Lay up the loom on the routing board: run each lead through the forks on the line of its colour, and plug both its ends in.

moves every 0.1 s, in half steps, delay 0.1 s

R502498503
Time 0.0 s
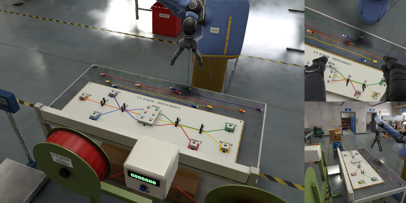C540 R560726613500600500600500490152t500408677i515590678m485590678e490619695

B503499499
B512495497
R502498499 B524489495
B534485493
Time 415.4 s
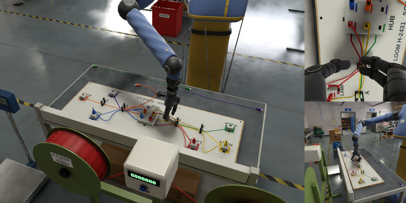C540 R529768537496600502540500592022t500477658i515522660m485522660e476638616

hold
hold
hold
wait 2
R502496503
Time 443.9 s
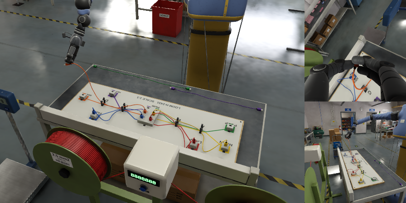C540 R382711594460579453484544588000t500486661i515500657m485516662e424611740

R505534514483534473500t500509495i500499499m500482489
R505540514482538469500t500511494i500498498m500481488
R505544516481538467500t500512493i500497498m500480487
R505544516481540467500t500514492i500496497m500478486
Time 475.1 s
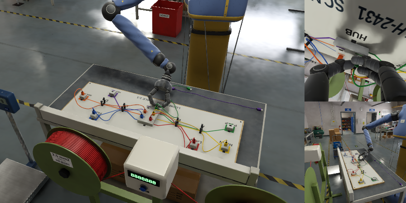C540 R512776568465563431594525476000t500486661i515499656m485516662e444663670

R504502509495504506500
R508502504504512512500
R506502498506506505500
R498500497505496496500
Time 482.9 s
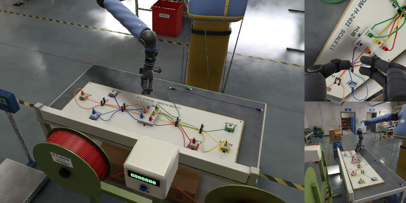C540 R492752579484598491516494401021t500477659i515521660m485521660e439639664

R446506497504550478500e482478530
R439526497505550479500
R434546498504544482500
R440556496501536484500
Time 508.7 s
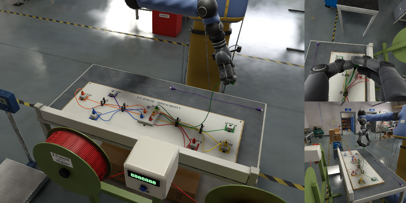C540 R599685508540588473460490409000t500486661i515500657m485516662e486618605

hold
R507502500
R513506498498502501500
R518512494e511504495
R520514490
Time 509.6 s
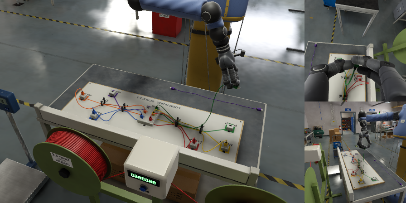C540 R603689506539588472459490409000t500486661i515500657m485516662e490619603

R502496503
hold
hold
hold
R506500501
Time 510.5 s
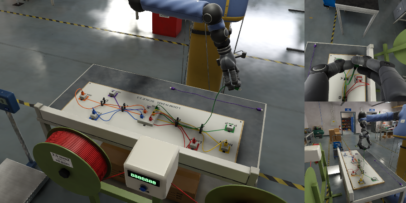C540 R605691505539588472459490409000t500486661i515500657m485516662e491620602

R515512494
R516512495
R515512497499500498500
R517512500
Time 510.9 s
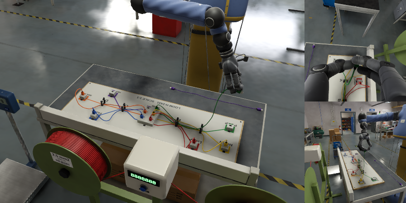C540 R608694503539588472459490409000t500486661i515500657m485516662e494622601

R517512503
R518516501
R520520500
R523526498
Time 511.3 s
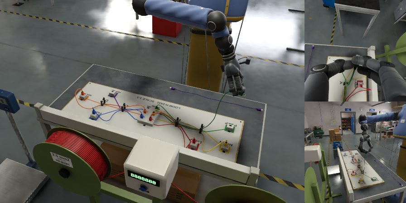C540 R611698503540587472459490409000t500486661i515500657m485516662e496625600

R525528497e522512489
R520524498
R514514499t500508496m500484490
R508506501
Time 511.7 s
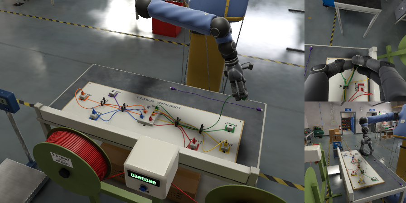C540 R615703502540587472459490409000t500486661i515500657m485516662e500627598

hold
hold
hold
hold
R506504505499494506500
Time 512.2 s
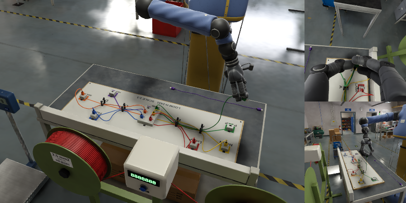C540 R615704502540587472459490409000t500486661i515500657m485516662e500628598

R508512511497488510500
R514522519495482516500
R518532529492474523500
R523540535490468530500t500509495i500499500m500483490
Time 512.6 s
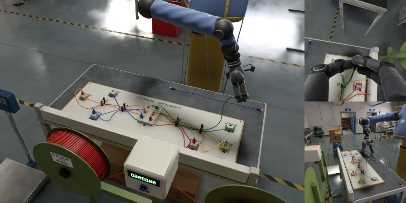C540 R617708504535590473470484406000t500486661i515500657m485516662e503627597

R524550540489464533500t500508495i500500501m500484490
R525552541489462535500t500510494i500499499m500483489e554482476
R523550542487460537500t500509495i500499500m500483490e558480475
R523550542487460537500t500510494i500499499m500483489e560486477
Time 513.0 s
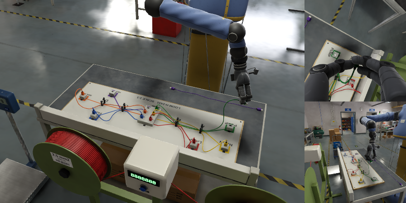C540 R621720512520594473502472404000t500486661i515500657m485516662e512624592

R525552544489462535500t500511493i500498498m500481488e561492478
R525550541489462535500t500513492i500497497m500480487e564492479
R525552541489460535500t500515491i500495497m500479487
R522554541489460535500t500513492i500497498m500480487
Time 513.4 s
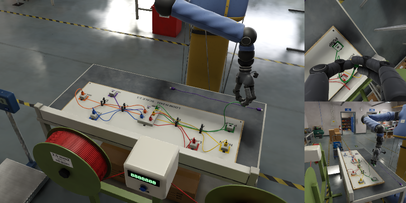C540 R625732521504594467538468413000t500486661i515500656m485516662e524621588

R518552539489462535500t500511493i500498499m500481488
R512550533489462535500t500511494i500499500m500482489
R503550528489462535500t500509495i500501500m500483490e561500488
R490548517487462537500t500510495i500500499
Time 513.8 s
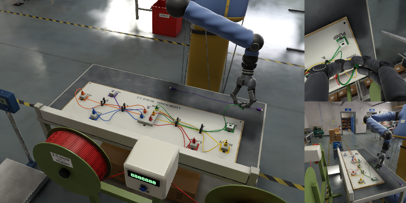C540 R628744528490590458569476432000t500486661i515499657m485516662e538622585

R483548510486462535500t500511494i500498499m500481489
R477548506487462534500t500513492i500497498m500480487
R476548505489462533500t500515491i500495498m500479487
R479548505491468529500t500516490i500495497m500478486e530514498
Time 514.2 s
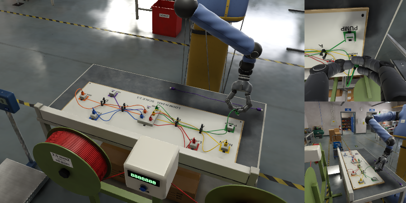C540 R623755529482582446590492457000t500486661i515499656m485516662e548622583

R485546506491476521500t500517489i500494496m500477485e529516499
R494542505495486514500e518528501
R498536504497492507500e496540505
R500526503t500514491i500497498m500479487e483544507
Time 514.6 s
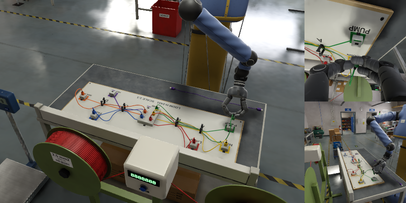C540 R620765529480576439596503472000t500486661i515498656m485516662e554626583

R500514503t500511494i500500499m500482489e483536507
R500506503t500508496i500502501m500483491e489524505
Rm500484490
hold
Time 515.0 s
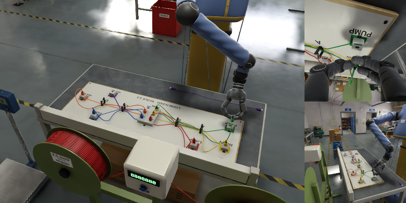C540 R619768529480576438596504473000t500486661i515500657m485516662e551633584

hold
hold
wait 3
R501496502
hold
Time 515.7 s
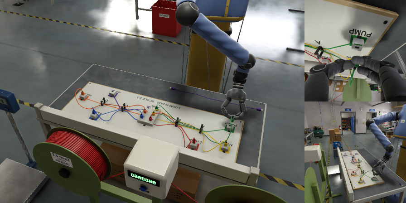C540 R619768530480576438596504473000t500486661i515500657m485516662e551633584

R501498502
hold
R501498502
hold
R502502503500500503500
R504510505
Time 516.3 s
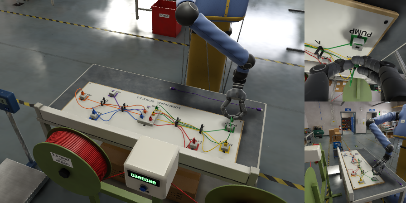C540 R619768529480576438596503473000t500486661i515500657m485516662e550633584

R503518508502500503500
R503522508502498503500
R503518508501498504500
R502512506
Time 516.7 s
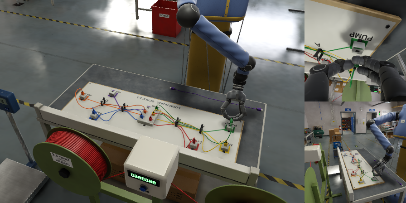C540 R619772530479576439596506474000t500486661i515500657m485516662e552636585

hold
R502500503
hold
hold
hold
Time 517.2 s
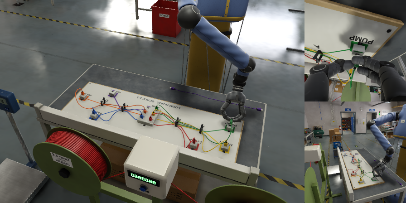C540 R619774531478576439596507474000t500486661i515500657m485516662e553638585

R500498503
R495498504
R491498504500500497500
R492498503
R496500501
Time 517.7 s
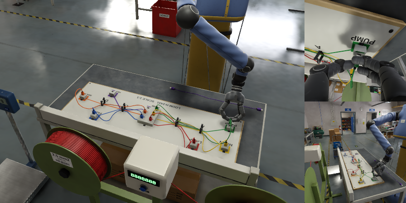C540 R618774531479576439596506474000t500486661i515500657m485516662e552638585

R501502502e504498499
R503502500
R504502502
R502502503
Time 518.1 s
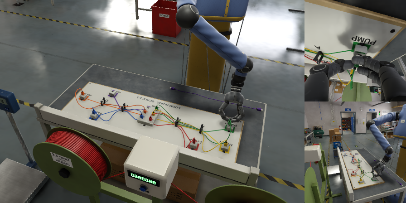C540 R618775531479576439596506474000t500486661i515500657m485516662e551637585

R501502502
R501498502t500509495m500484491
hold
hold
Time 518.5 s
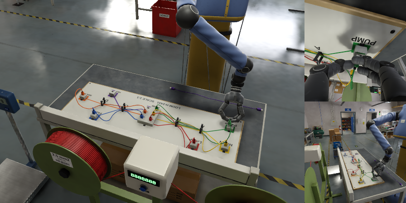C540 R618775531479577439596506474000t500486661i515500657m485516662e551637585

hold
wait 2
R507496500498502501500
R510496497
R509500499
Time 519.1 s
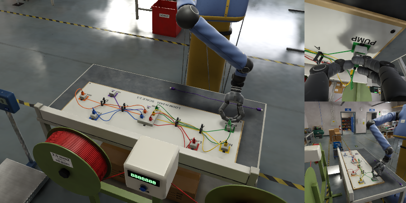C540 R618775531479576439596506474000t500486661i515500657m485516662e552638585

R503502500497500500500
R500500500
R496498498t500510494i500499499
R493498497t500509495
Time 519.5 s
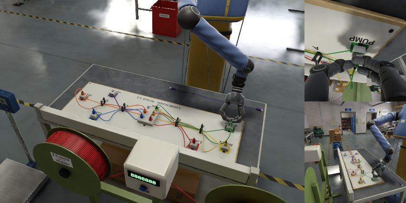C540 R619776530479576438596506473000t500486661i515500657m485516662e553639585

R494498499500502503500i500499500
R498500501497504512500t500511493i500499499m500483490
R505502504492506520500t500512492i500498498m500481489
R511500505491498519500t500514491i500496497m500480488
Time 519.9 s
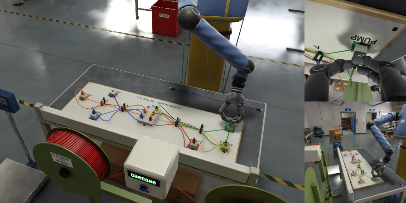C540 R618776530475574438596508472000t500486661i515500657m485516662e555640585

R509500506495490516500t500516490i500495497m500479487
R504502505495486514500t500517489i500494497m500478486
R504502505494488512500t500518488m500477486e514518505
R506502505492500513500e519552513
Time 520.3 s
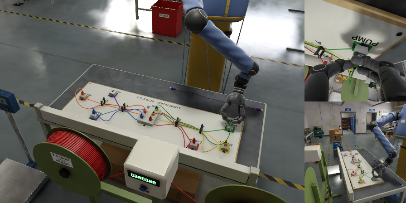C540 R618776530471568433595518476000t500486661i515499656m485516662e563643585

R509502506491512511500i500495496e539566519
R509504509491506509500
R505504506494496505500
R502502503497494502500
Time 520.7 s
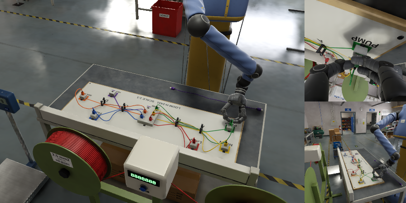C540 R619776531465562430593524474000t500486661i515498656m485516662e568651588

hold
hold
R505500506503502498500
R505498511505504496500
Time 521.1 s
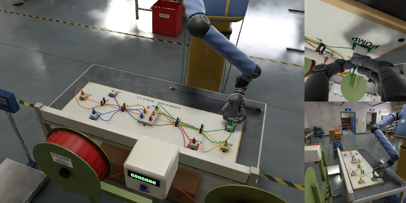C540 R620777531466560428594524476000t500486661i515498656m485516662e568651588

R504500512500500497500
R504500512493496497500
R505502511496502505500
R506502505504510512500
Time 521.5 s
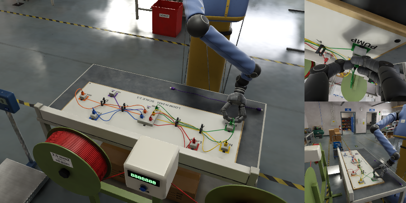C540 R620777532468561427595521476000t500486661i515498656m485516662e567651588

R504502502506506505500
R499500498506498495500
hold
R496500501
